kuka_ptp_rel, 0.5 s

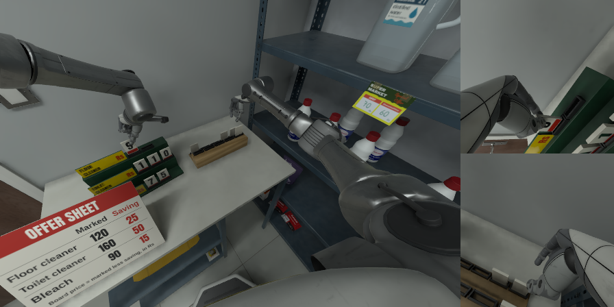R joints 54 39 -33 64 66 -61 10, 829 -287 141, -7 25 -97, 97 25 0, 17, tips 15 27 134, 16 75 135, 7 46 80, -11 43 71. L joints 109 33 -124 74 -102 67 -104, 730 196 202, -10 44 -89, -96 -28 -4, 0, tips 17 -41 134, 18 -57 136, 7 -49 67, -11 -47 60. Torso joints 809. Base. Camera 134 -27 657, 64 -22 -73, -32 -95 0

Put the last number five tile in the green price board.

R: PTP_REL {A1 -2.63, A2 -2.61, A3 -0.55, A4 -3.85, A5 -1.27, A6 4.96, A7 -2.84}
R: GRIP(9.4)
R: SET_thumb({thumb_x 1.8, thumb_y 5.5, thumb_z 0.0})
R: SET_index({index_x 0.3, index_y -6.5, index_z 0.1})
L: PTP_REL {A1 -0.59, A2 -1.21, A3 -0.43, A4 -0.66, A5 -0.32, A6 0.98, A7 1.30}
